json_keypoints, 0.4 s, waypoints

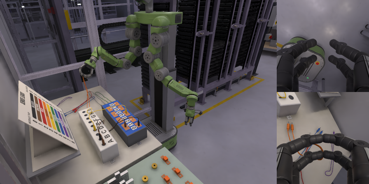R 642 -73 1090, 75 31 -58, 65 -46 60, 0, tips 18 -5 131, 18 5 132, -18 6 133, -18 -6 133. L 4 490 669, 0 1 -100, 89 47 0, 24, tips 18 20 146, 18 -20 147, -18 -20 147, -18 20 147. Base. Camera 898 1180 1586, -45 -75 -49, -84 54 -6
{"right": {"points": [552.1, -110.1, 1159.9, 636.0, -68.5, 1084.2, 649.0, -77.7, 1096.2], "thumb": [18.4, -5.2, 131.4], "index": [18.4, 5.3, 132.2], "middle": [-18.4, 6.3, 133.3], "ring": [-18.4, -6.1, 133.0]}, "left": {"points": [3.8, 488.9, 789.5, 23.0, 499.8, 669.5, -15.6, 479.6, 669.4], "thumb": [18.5, 19.8, 146.5], "index": [18.4, -19.7, 146.6], "middle": [-18.4, -19.8, 146.6], "ring": [-18.4, 19.7, 146.6]}, "base": [0.0, 0.0, 0.000]}

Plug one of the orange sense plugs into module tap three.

{"right": {"points": [527.2, -225.5, 1087.3, 589.6, -198.0, 988.1, 605.5, -206.0, 997.9], "thumb": [18.4, 1.7, 126.7], "index": [18.4, -6.6, 124.4], "middle": [-18.4, -6.8, 125.1], "ring": [-18.4, 6.6, 125.1]}, "left": {"points": [4.0, 489.0, 789.4, 23.0, 499.8, 669.5, -15.4, 479.6, 669.4], "index": [18.4, -19.6, 146.6], "middle": [-18.4, -19.7, 146.5], "ring": [-18.4, 19.4, 146.5]}, "base": [-0.1, -0.2, 0.000]}
